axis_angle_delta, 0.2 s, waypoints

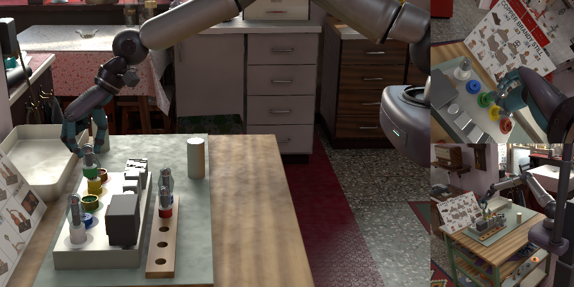R 784 -15 204, 0 0 -100, 93 37 -1, 19, tips 15 29 124, 24 64 125, 6 63 125, -10 43 56, -22 42 51. Base. Camera 510 1150 703, 0 -92 -39, -100 0 -1

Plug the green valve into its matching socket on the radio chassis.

position: 0.9 -0.7 -3.0; rotation: 0.00 0.01 1.00 9.0; gripper: 0.4; thumb: 0.3 2.6 -1.0; index: -0.2 -1.5 -0.5; middle: -0.1 -1.1 -0.5; ring: 0.0 0.0 0.1; little: 0.0 0.0 0.0
base: 0.0 0.0 0.0
